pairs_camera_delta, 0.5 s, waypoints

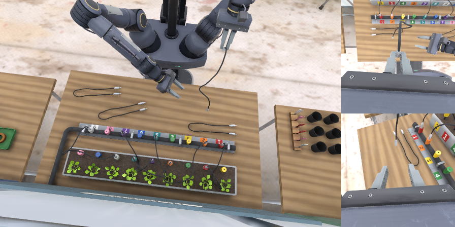R 46 -111 1054, 70 50 51, -37 87 -34, 45. L 207 -258 781, -11 67 74, -98 -20 3, 10. Base. Camera 1957, 5 -35 -94

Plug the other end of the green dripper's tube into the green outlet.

R: position x=+126 y=+68 z=+72 rotation rx=-2.2 ry=+6.6 rz=+7.3 | L: position x=+1 y=+0 z=+0 grip=-10 | base forward=+0 left=+0 turn_left=+0.0
